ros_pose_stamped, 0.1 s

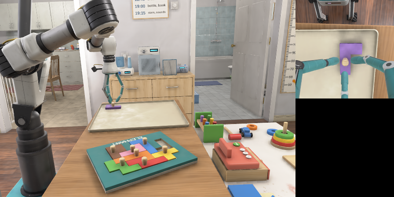R 414 79 52, 0 0 -100, 51 86 0, 28, tips 0 -20 200, 18 11 200, -18 10 200. Base. Camera 545 -1063 366, 5 96 -27, 100 -6 -4
pose: {position: {x: 0.4139, y: 0.0793, z: 0.0518}, orientation: {x: 0.266, y: 0.964, z: -0.001, w: 0.002}}
gripper: {position: 0.0283}
thumb: {thumb_x: 0.0000, thumb_y: -0.0202, thumb_z: 0.1996}
index: {index_x: 0.0181, index_y: 0.0105, index_z: 0.1999}
middle: {middle_x: -0.0178, middle_y: 0.0101, middle_z: 0.1998}
base: {forward: 0.0000, left: 0.0000, turn_left: 0.000}

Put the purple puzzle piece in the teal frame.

pose: {position: {x: 0.4132, y: 0.0798, z: 0.0369}, orientation: {x: 0.267, y: 0.964, z: 0.001, w: 0.000}}
thumb: {thumb_x: 0.0000, thumb_y: -0.0204, thumb_z: 0.1998}
index: {index_x: 0.0181, index_y: 0.0106, index_z: 0.1999}
middle: {middle_x: -0.0184, middle_y: 0.0099, middle_z: 0.1999}
